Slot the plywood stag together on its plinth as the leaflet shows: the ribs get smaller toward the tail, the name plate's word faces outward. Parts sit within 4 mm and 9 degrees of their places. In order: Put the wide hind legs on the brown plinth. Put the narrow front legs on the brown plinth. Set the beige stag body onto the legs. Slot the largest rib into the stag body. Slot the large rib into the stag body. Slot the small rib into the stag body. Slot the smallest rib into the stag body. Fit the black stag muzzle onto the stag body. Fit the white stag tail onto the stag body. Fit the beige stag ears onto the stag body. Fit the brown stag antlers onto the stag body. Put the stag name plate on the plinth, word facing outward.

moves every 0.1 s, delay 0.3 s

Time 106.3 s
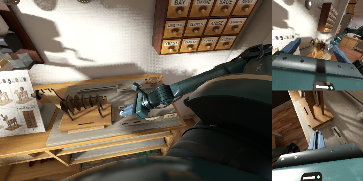C544 R484616335425565512516500599005e593548329 L379569299568490572573500431110e393594208 E460544

R487480520500518500500
R486479518500518500500
R485478516500519500500
R485477513500519500500
R485477511500519500500
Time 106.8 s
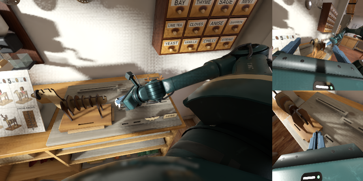C544 R477607345433564537548500588005e587549334 L379569299568490572573500431110e393594208 E460544

R486477507501518499500
R486476503501518499500
R486477498500519499500e450494517
R487479495500519500500e449492514
R490482492501519500500
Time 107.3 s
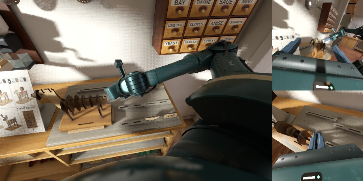C544 R469594351449564557574500567005e570551343 L379569299568490572573500431110e393594208 E460544

R493485490501519499500
R494487489500518499500e453495503
R496490488500518500500e454488499
R497495488501516500500e460485498
R498501489501514499500e466488497
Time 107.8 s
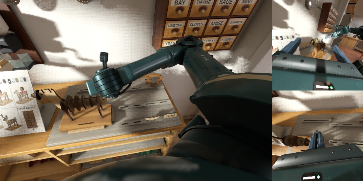C544 R464584346471564571592500538005e544549350 L379569299568490572573500431110e393594208 E460544

R499505492500509499500e479493498
R500508496e490496498
R500508499e498493500
R500504500e500493500
Re500494500
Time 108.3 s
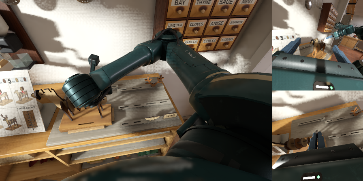C544 R462584341489564576599499516005e526543349 L379569299568489572573500431110e393594208 E460544

hold
hold
R500501500
hold
hold
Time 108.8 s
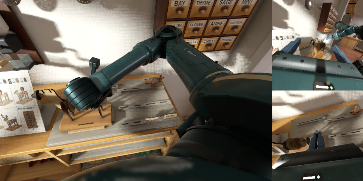C544 R462586341488564576599499516005e525541349 L378569299568490572573500431110e393594208 E460544

R500502501500500501500
R500505501e499496499
R500507500e498495499
R500507500e499494500
R500509500e499496500
R500509500e498495500
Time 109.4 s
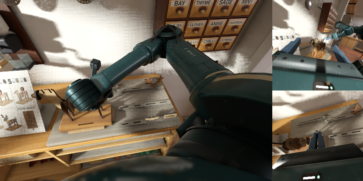C544 R462587341488563576599500516005e525541348 L379569299568490572573500431110e393594208 E460544

R500510500e498496500
R500508500e497496499
R500507500e497496499
R500505500e496495498
Re498496499
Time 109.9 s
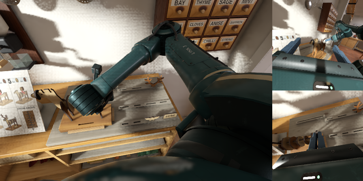C544 R462591342488563576599500516005e524538348 L379569299568490572573500431110e393594208 E460544

R500501500
hold
hold
R500504500e499499500
R500508500e498497500
R500508500e495495498
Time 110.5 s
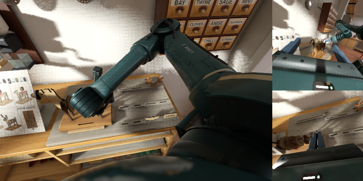C544 R462593341488563576599500516005e522536348 L379569299568490572573500431110e393594208 E460544

R500505500500500500510e497494499
R500502500499500500508e499496499
hold
hold
hold
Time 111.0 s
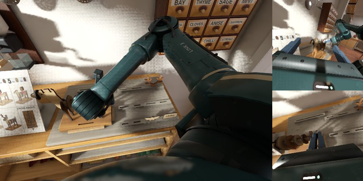C544 R462596341487563576599500516010e521534347 L379569299568489572573500431110e393594208 E460544

hold
hold
hold
R501498499
R501495497
R501490495e495488496
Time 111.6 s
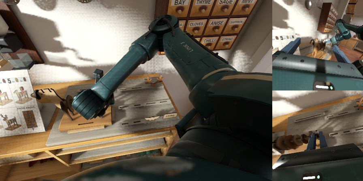C544 R462596341487564576599500516013e521534347 L379568299568489572573500431110e393594208 E460544

R501487495500499500500e496480495
R502484498500493499500e511479499
R503485503500486499507e528482503
R508486512499482499500
R512488519499481499500
